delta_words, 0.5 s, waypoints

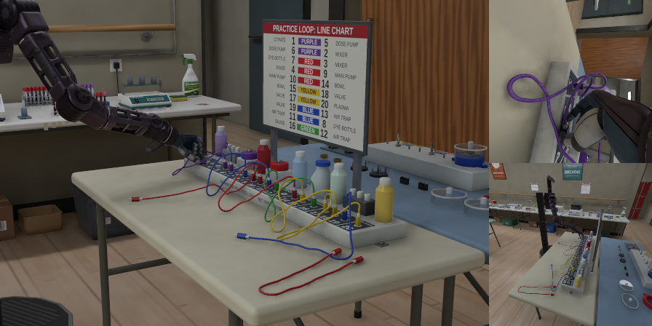R -144 475 2103, 70 66 -26, 37 -3 93, 11, tips 12 23 104, 13 56 105, 6 37 62, -8 34 56, -18 33 50. Base. Camera 526, 0 22 97, 100 0 0

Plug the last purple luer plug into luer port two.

R right 2 near 1 cw 2 tipright 1 open 1t502499501i500500500m500500500r500500500l500500500 B500500500
